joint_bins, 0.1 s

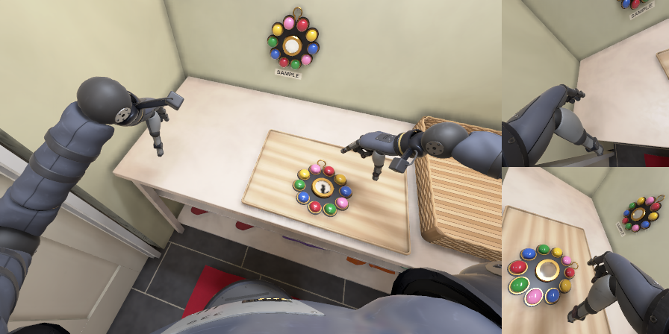R joints 23 85 -49 113 75 -32 0, 448 -373 938, 0 -1 -100, 88 47 0, 71, tips 15 -12 123, 15 106 124, 6 43 74, -10 40 66, -21 39 60. L joints 43 34 -38 118 30 -98 46, 536 169 1046, 0 0 -100, -100 0 0, 96, tips 15 12 123, 21 -106 124, 4 -106 125, -13 -107 122, -28 -104 102. Torso joints 782. Camera 121 -9 1481, 55 -7 -84, -13 -99 0

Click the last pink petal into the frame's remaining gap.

123 144 122 130 153 143 106 190 128 128 128 128 128 128 128 128 128 128 128 128 128 128 128 128 128 128 128 128 128 128 255 128 128 128 128 128 128 128 128 128 128 128 128 128 128 128 128
